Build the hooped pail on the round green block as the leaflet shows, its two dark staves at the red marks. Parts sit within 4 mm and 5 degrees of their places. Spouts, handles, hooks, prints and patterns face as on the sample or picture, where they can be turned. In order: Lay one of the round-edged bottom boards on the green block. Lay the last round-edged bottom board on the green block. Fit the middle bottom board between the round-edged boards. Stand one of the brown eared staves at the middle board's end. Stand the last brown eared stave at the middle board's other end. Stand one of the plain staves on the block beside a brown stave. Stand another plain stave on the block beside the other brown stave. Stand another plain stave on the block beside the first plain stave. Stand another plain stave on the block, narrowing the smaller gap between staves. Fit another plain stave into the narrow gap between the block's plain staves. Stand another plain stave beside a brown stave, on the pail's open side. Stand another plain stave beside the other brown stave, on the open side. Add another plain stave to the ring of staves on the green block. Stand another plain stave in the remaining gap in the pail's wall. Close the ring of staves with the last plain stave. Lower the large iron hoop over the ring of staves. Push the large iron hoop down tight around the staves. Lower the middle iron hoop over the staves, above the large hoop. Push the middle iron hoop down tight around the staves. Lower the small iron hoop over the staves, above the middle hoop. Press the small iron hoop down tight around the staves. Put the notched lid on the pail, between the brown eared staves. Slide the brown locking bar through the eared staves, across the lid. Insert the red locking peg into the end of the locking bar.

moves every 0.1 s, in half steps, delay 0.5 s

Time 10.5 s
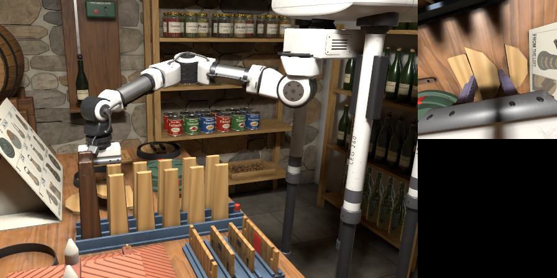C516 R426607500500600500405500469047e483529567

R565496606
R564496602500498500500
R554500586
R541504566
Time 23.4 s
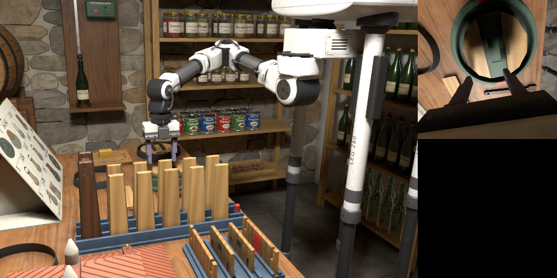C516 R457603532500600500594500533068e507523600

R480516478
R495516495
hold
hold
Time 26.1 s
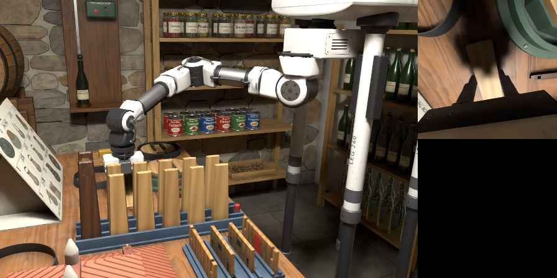C516 R437620507500600501594500533047e487536578

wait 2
R500480500
R500456502
R507434513
R519426528
R537442559
R556464585
R566484603
R569490607e590486591
R569496607
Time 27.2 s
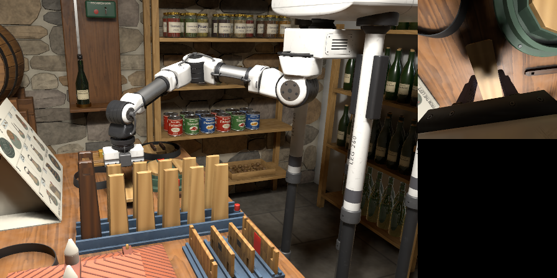C516 R438611509500600501594500533047e490529582

R567498605
R559498591
R547502573
R527510543
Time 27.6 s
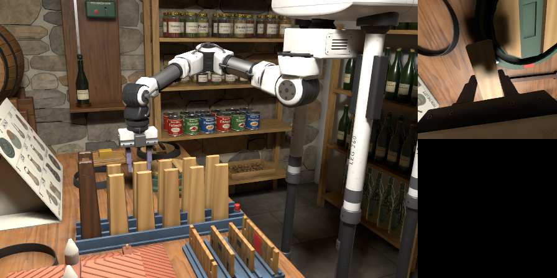C516 R450604526499600501594500533047e505524598

R511518520500500500500
R503516503
hold
hold
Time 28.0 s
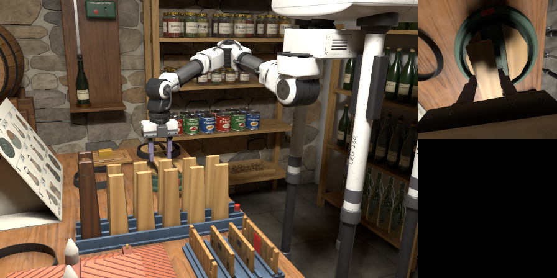C516 R462603546500600501594500533047e523521611

hold
hold
R500508500504498491500
R500516500506498484500
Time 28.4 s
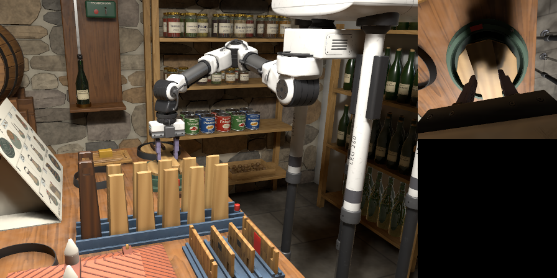C516 R465606550500600501594500533047e525523612

R500520500505498486500
R500516500
R498506499
R495502497
R496502499499500504500
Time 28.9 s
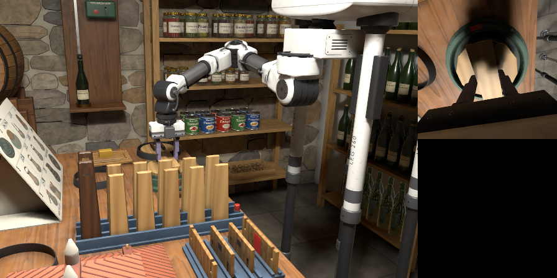C516 R465607550504600502594496534047e522523611

R498502500496500509500
R498502500495500512500
R498504500497500511500
R500506500498500507500
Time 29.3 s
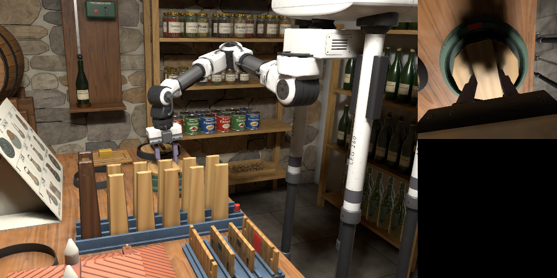C516 R465610550507600504593492535047e520524610

R500510500
hold
hold
R500502500500500500500
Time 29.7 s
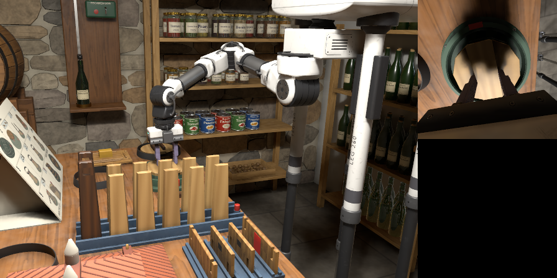C516 R465610550502600502594497534047e523524612

R500502500500500500510
hold
hold
hold
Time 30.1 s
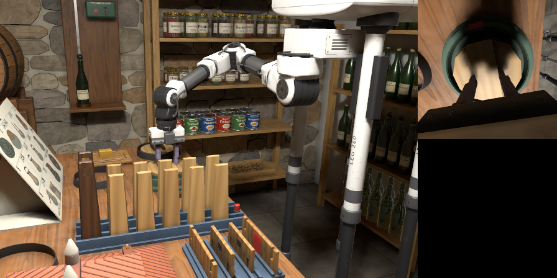C516 R465611550500600501594500534047e524525612

R500498500
R500480500500498500500
R499458496500494500475
R490442474500482500500
R477440446500470500500
R463444416500458500500
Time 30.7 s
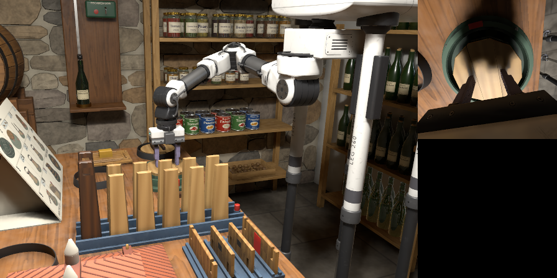C516 R465611550500600501594500535057e524525612

R457448399500452500500
R455448390500450500500
R455448390500450500500
R455448390500450500500
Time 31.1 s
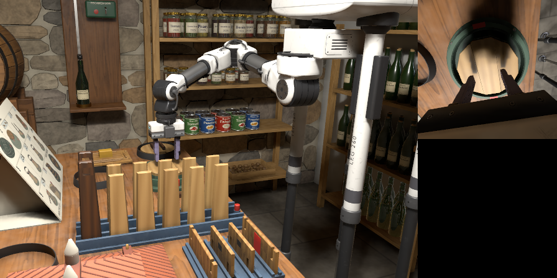C516 R463602547500600501591500542057e521520610

R455448390500450500500
R455450390498450500500
R453450390498450500500
R453448390500450500500
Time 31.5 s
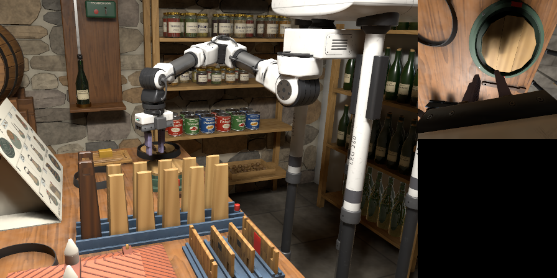C516 R455591526500600501572500570032e505518596

R455448390500450500500
R455448390498450500500
R455450392498452500500
R455450392500452502500
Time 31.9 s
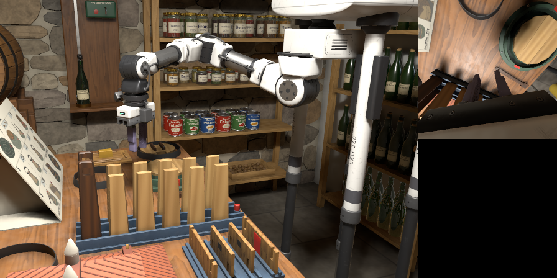C516 R446581504500600500543500590032e491516578

R456452393500452502500
R462460410500458502500
R469472431499466502500
R480494462499478502500
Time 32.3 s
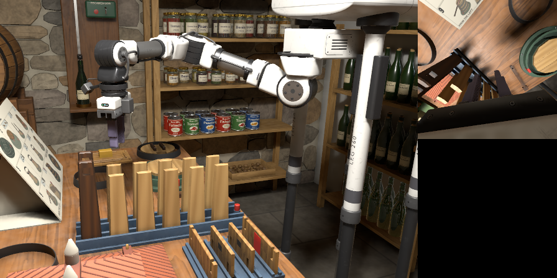C516 R436570481501600500509500600032e482516556

R491510482500488500500
R497514497
R500506498500498500500
hold
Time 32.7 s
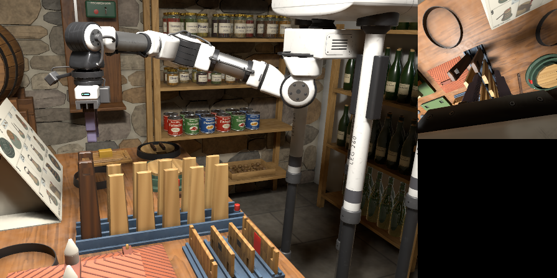C516 R428561461501600500478500598032e479516533

hold
hold
R499518502
R499536502499500502500
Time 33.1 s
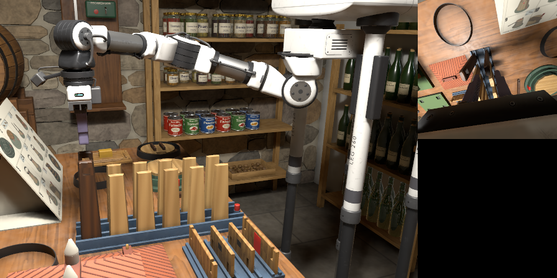C516 R427562458501600500470500595032e479517530

R499552502
R500554500
R500546500
R500532500
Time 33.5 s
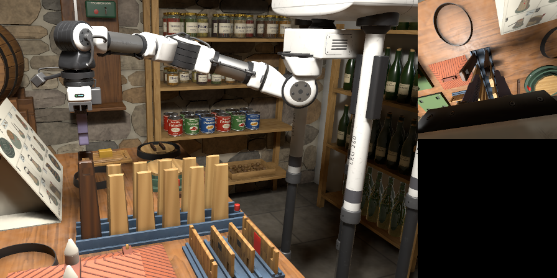C516 R427563458500600500470500595032e479517530

R500516500
hold
hold
R500500500500500500468
